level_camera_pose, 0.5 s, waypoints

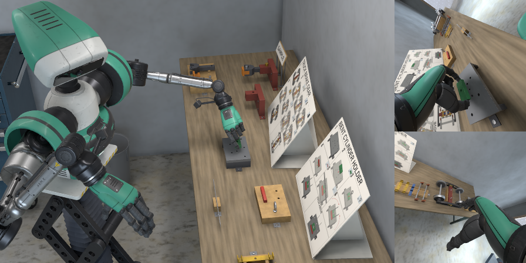R -204 938 1005, 0 100 0, 94 0 -34, 96, tips 15 -12 123, 21 106 124, 4 106 125, -13 107 122, -28 104 102. L 91 1349 1877, 35 94 1, -7 2 100, 36, tips 14 -12 124, 15 -81 125, 6 -45 63, -10 -43 56, -22 -42 51. Base. Camera 1425, -3 57 82, 100 4 0
R449734501500600500594500466096t500500500i500500500m500500500r500500500l500500500 L523837719535594501493502600036t500500500i500500500m500500500r500500500l500500500 B500500500

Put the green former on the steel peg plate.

L522840719533594501494501600021t501478497i502523496r500501500
